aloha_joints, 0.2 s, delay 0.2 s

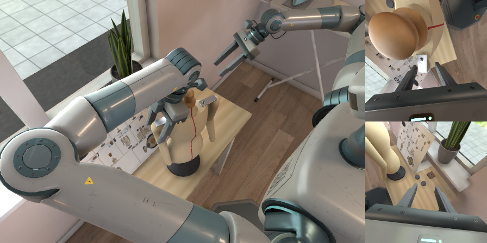R joints 122 84 -124 126 -79 46 -14, 526 -328 273, 41 53 -74, 79 -62 0, 59. L joints 110 24 -93 122 -82 98 -12, 495 98 327, 20 21 -96, -94 33 -12, 62. Torso joints 685. Base. Camera 194 383 948, 34 -48 -81, -79 -62 4
[1.919, 0.419, -1.622, 2.136, -1.426, 1.712, -0.208, 0.49, 2.136, 1.458, -2.158, 2.204, -1.372, 0.795, -0.251, 0.46, 0.685, 0.000, 0.000, 0.000]

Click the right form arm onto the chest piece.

[1.960, 0.401, -1.587, 2.117, -1.371, 1.738, -0.216, 0.49, 2.136, 1.459, -2.158, 2.205, -1.372, 0.795, -0.251, 0.46, 0.685, 0.000, 0.000, 0.000]
